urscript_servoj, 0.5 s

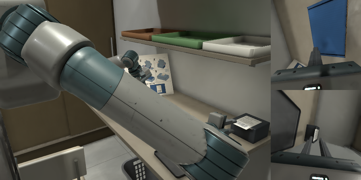R joints 47 46 -85 95 -36 -41 16, 752 -240 104, 94 20 -26, 26 5 96, 32. L joints 41 34 -54 115 32 -96 -29, 615 188 115, 42 3 -91, -91 -6 -42, 0. Torso joints 909. Base. Camera 41 -753 581, 43 83 -35, 88 -48 -5
servoj([0.8229, 0.8007, -1.4841, 1.6647, -0.6215, -0.7206, 0.2874]) # right
rq_move(192) # right
servoj([0.7138, 0.5936, -0.9374, 2.0024, 0.5586, -1.6827, -0.5047]) # left
rq_move(255) # left
set_torso([0.909])
set_base([0.000, 0.000, 0.0000])

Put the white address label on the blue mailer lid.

servoj([0.8554, 0.6663, -1.4574, 1.3923, -0.6775, -0.5904, 0.3706]) # right
servoj([0.7133, 0.5945, -0.9372, 2.0036, 0.5584, -1.6827, -0.5044]) # left
set_base([0.000, 0.000, -0.0001])
